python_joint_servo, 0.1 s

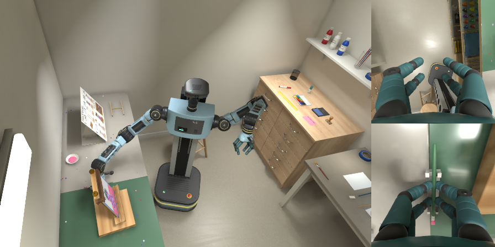R joints 24 45 -2 67 39 -93 -41, 470 -540 28, 3 -6 -100, 90 43 0, 1, tips 19 -7 131, 19 10 131, -19 9 130, -19 -8 130. L joints 32 131 3 119 -46 87 -50, 340 336 455, 31 0 -95, 26 -96 9, 36, tips 19 26 131, 19 -26 131, -19 -26 131, -19 26 131. Torso joints 699. Base. Camera 1331 -36 1589, -71 1 -70, -11 99 12
right.servo_j([0.412, 0.786, -0.029, 1.163, 0.675, -1.621, -0.710])
right.gripper.move(0.001)
right.move_thumb(0.019, -0.007, 0.131)
right.move_index(0.019, 0.010, 0.131)
right.move_middle(-0.019, 0.009, 0.130)
right.move_ring(-0.019, -0.008, 0.130)
left.servo_j([0.563, 2.279, 0.061, 2.085, -0.802, 1.511, -0.877])
left.gripper.move(0.036)
left.move_thumb(0.019, 0.026, 0.131)
left.move_index(0.019, -0.026, 0.131)
left.move_middle(-0.019, -0.026, 0.131)
left.move_ring(-0.019, 0.026, 0.131)
torso.move(0.699)
base.move(0.000, 0.000, 0.000)

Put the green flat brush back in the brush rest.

right.servo_j([0.404, 0.784, -0.026, 1.164, 0.675, -1.612, -0.707])
right.gripper.move(0.000)
right.move_thumb(0.019, 0.018, 0.116)
right.move_index(0.018, -0.028, 0.102)
right.move_middle(-0.020, -0.029, 0.101)
right.move_ring(-0.020, 0.029, 0.100)
left.move_index(0.019, -0.027, 0.131)
left.move_middle(-0.019, -0.026, 0.132)
